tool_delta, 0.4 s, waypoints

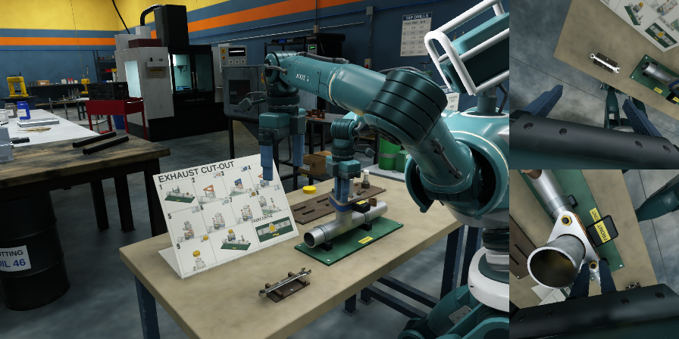R 249 402 1035, -1 100 0, 39 0 -92, 18. L 55 219 751, 0 100 0, 60 0 80, 110. Base. Camera 554, -1 28 96, 100 4 0

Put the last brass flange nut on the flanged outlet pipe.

R500500463500500500499 B500500500
